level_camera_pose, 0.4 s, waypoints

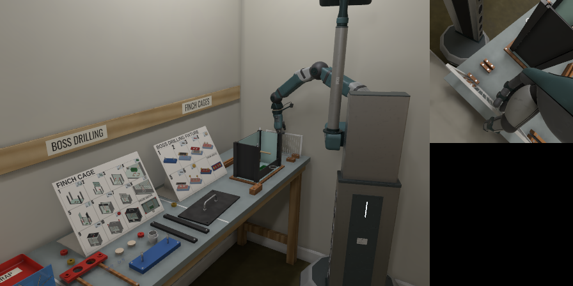R 424 650 2156, 38 82 43, -37 56 -74, 21, tips 15 6 125, 20 42 116, 5 43 114. Base. Camera 798, -1 31 95, 100 2 0
R606662789538582543463556426021t500500500i500500500m500500500 B500500500

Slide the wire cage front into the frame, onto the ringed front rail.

R607665790538582543463556426021i500499499
